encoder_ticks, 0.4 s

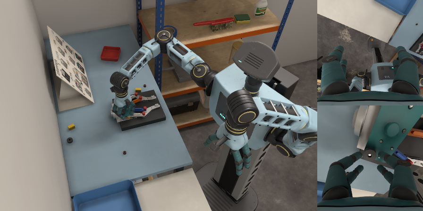R joints 57 99 -68 109 -84 78 9, 362 -462 92, 0 9 -100, -100 -3 0, 35, tips 18 -26 131, 19 26 132, -19 25 131, -19 -25 131. L joints 162 15 -136 60 -26 115 -60, 412 166 532, 0 0 -100, 0 -100 0, 112, tips 19 66 131, 19 -66 131, -19 -66 131, -19 66 131. Torso joints 715. Base. Camera 927 424 1375, -43 -48 -76, -76 65 2
2700,3174,1277,3293,1093,2934,2148,35,18,-26,131,19,26,132,-19,25,131,-19,-25,131,3889,2222,506,2727,1753,3355,1364,112,19,66,131,19,-66,131,-19,-66,131,-19,66,131,715,0,0,2048

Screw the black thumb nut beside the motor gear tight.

2745,3168,1239,3291,1067,2995,1455,22,18,-19,131,19,19,131,-19,20,131,-19,-20,131,3889,2222,506,2727,1753,3355,1364,112,19,66,131,19,-66,131,-19,-66,131,-19,66,131,715,0,0,2048
